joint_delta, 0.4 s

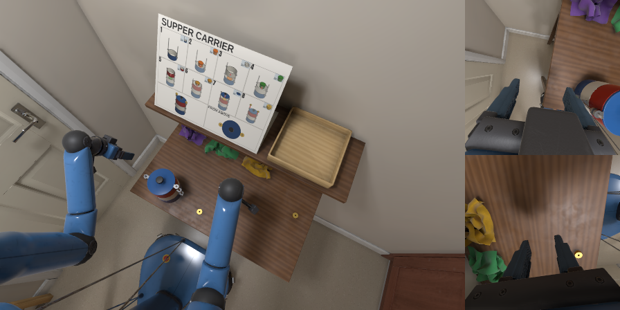R joints -16 6 103 -2 -103 -78, 475 -109 149, 11 0 -99, -99 -6 -11, 43. L joints 31 -3 120 10 -100 -28, 424 378 193, 33 0 -95, 0 -100 0, 80. Torso joints 796. Base. Camera 293 -184 1037, 36 17 -92, 47 -88 2

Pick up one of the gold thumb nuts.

R623506431512543394500 B500500500
